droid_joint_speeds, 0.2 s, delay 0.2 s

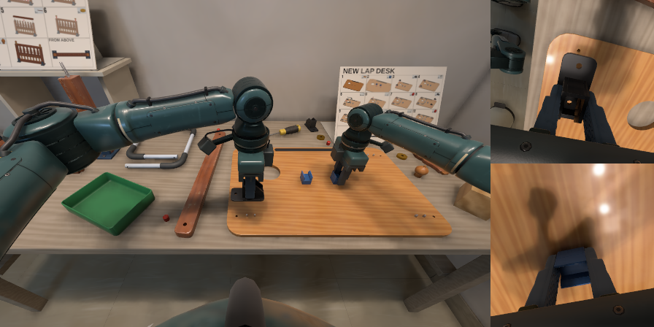R joints 78 43 -81 73 81 -88 119, 557 -300 30, 0 0 -100, -100 0 0, 31. L joints 90 13 -83 94 91 -97 -9, 421 -11 127, -2 0 -100, 100 0 -2, 25. Torso joints 262. Base. Head 0 40. Camera 115 0 459, 77 0 -64, 0 -100 0

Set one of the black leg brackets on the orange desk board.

[-0.05, 0.13, 0.01, 0.26, -0.01, 0.01, 0.12, 1.00, 0.00, 0.00, 0.00, 0.00, 0.00, 0.00, 0.00, 1.00, 0.000, 0.000, 0.000, 0.00, 0.00, 0.00]
